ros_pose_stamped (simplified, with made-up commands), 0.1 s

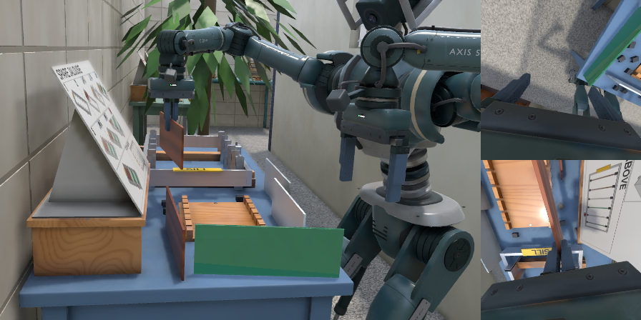R 516 -228 220, 0 0 -100, 100 -3 0, 4. L 338 362 224, 0 1 -100, 0 -100 -1, 110. Base. Camera 800 956 417, -37 -90 -22, -93 37 5
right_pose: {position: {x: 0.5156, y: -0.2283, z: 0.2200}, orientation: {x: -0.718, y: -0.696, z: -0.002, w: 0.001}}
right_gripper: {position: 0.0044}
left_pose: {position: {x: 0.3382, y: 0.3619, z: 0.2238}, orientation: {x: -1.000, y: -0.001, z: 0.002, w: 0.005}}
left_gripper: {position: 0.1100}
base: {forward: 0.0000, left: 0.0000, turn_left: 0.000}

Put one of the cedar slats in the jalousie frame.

right_pose: {position: {x: 0.4989, y: -0.2569, z: 0.2220}, orientation: {x: -0.790, y: -0.613, z: 0.000, w: 0.002}}
right_gripper: {position: 0.0000}
left_pose: {position: {x: 0.3381, y: 0.3618, z: 0.2239}, orientation: {x: -1.000, y: -0.001, z: 0.002, w: 0.005}}
base: {forward: -0.0001, left: 0.0000, turn_left: 0.000}
